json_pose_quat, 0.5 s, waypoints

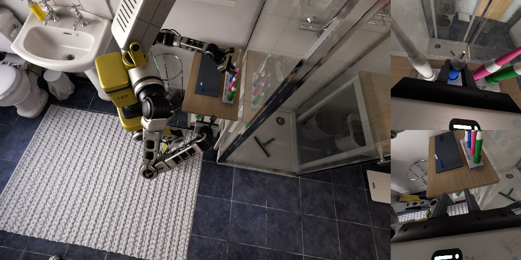R 288 -247 136, 44 69 -58, 84 -54 0, 39. L 588 4 95, 64 -50 -58, -62 -79 -1, 26. Base. Camera 42 -573 973, 18 32 -93, 93 -37 5
{"right": {"position": [0.288, -0.247, 0.136], "rotation": [0.221, -0.778, -0.427, -0.404], "gripper": 0.039}, "left": {"position": [0.588, 0.004, 0.095], "rotation": [0.147, 0.840, -0.293, 0.432], "gripper": 0.026}, "base": [0.000, 0.000, 0.000]}

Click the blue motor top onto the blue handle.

{"left": {"position": [0.587, 0.004, 0.073], "gripper": 0.000}}
